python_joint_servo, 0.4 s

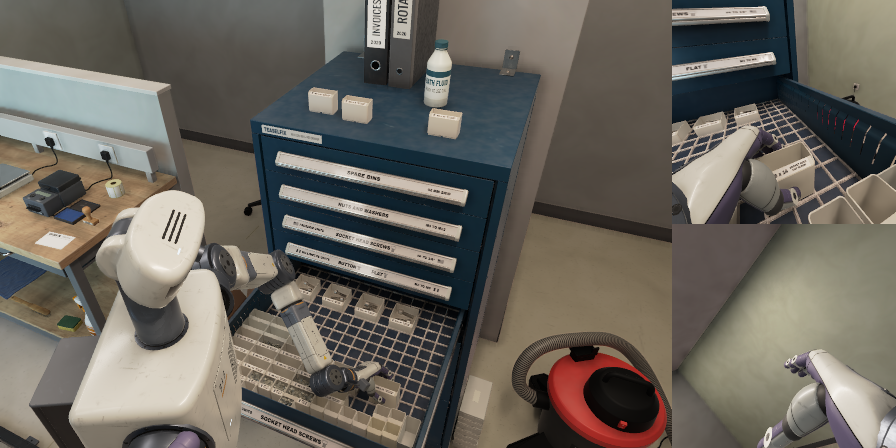R joints 50 98 41 106 103 -81 97, 244 -395 1001, 71 71 -6, 70 -67 25, 96, tips 15 -12 123, 21 106 124, 4 106 125, -13 107 122, -28 104 102. L joints 25 47 -84 93 -25 -70 159, 472 293 56, 52 -15 -84, -54 -82 -19, 37, tips 15 -19 125, 21 -71 125, 3 -69 126, -12 -67 122, -28 -90 109. Torso joints 871. Base. Camera 294 -518 1277, 5 80 -60, 100 -7 -2
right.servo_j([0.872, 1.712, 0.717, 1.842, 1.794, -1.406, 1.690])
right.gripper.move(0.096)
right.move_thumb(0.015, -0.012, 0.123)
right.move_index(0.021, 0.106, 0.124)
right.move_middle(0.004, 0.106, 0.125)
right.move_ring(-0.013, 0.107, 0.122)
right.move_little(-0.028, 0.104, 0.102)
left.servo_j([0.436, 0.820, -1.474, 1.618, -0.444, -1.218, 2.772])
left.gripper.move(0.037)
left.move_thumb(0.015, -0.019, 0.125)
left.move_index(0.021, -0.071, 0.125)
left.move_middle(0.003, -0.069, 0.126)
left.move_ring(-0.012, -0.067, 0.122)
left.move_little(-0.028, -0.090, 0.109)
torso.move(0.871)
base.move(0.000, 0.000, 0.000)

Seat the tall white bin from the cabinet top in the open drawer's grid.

right.servo_j([0.871, 1.713, 0.717, 1.842, 1.794, -1.405, 1.690])
left.servo_j([0.436, 0.820, -1.475, 1.617, -0.446, -1.216, 2.774])
left.gripper.move(0.022)
left.move_thumb(0.015, -0.038, 0.121)
left.move_index(0.021, -0.062, 0.123)
left.move_middle(0.004, -0.064, 0.124)
left.move_ring(-0.012, -0.065, 0.121)
